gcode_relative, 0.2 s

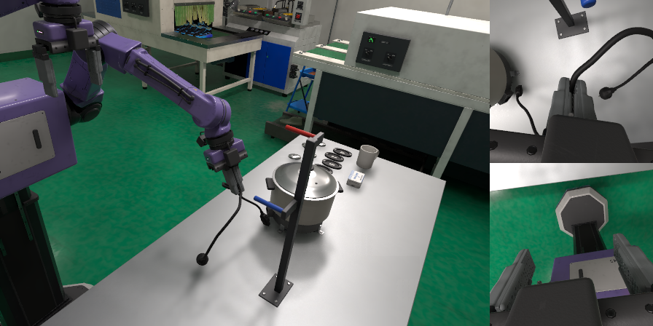R 355 53 559, 0 0 -100, 0 -100 0, 94. L 651 260 304, 41 5 -91, -41 -88 -23, 6. Camera 985 -357 809, -39 76 -52, 86 51 9

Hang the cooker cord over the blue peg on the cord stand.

T2 G91 G1 X16.9 Y-14.3 Z28.3 A2.1 B-2.1 C-7.4 S0.0
